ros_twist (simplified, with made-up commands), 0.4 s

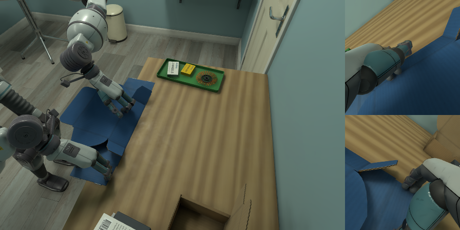R 625 -219 821, 1 1 -100, 100 -3 1, 101, tips 21 -3 153, 30 118 154, 6 119 153. L 602 52 835, -2 1 -100, -100 3 2, 0, tips 83 -118 98, 33 -101 130, 7 -102 135. Base. Camera 972 -471 1529, -14 61 -78, 97 23 0

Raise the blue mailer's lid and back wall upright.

right_twist: {linear: {x: 0.000, y: 0.000, z: 0.000}, angular: {x: 0.00, y: 0.00, z: 0.00}}
right_gripper: {position: 0.098}
right_thumb: {thumb_x: 0.000, thumb_y: 0.000, thumb_z: 0.000}
right_index: {index_x: 0.000, index_y: 0.000, index_z: 0.000}
right_middle: {middle_x: 0.000, middle_y: 0.000, middle_z: 0.000}
left_twist: {linear: {x: 0.000, y: 0.000, z: 0.000}, angular: {x: 0.00, y: 0.00, z: 0.00}}
left_gripper: {position: 0.000}
left_thumb: {thumb_x: 0.000, thumb_y: 0.000, thumb_z: 0.000}
left_index: {index_x: 0.000, index_y: 0.000, index_z: 0.000}
left_middle: {middle_x: -0.002, middle_y: -0.005, middle_z: -0.001}
cmd_vel: {linear: {x: 0.000, y: 0.000}, angular: {z: 0.000}}
